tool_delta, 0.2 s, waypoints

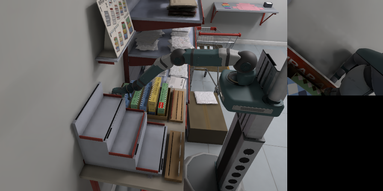R -220 925 1126, -33 93 13, -90 -35 25, 2, tips 15 35 124, 16 61 126, 6 44 74. Base. Camera 1845, 0 62 78, 100 1 0

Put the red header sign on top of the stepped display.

R500499502500500500498t500502501i500494500m500500500 B500500500
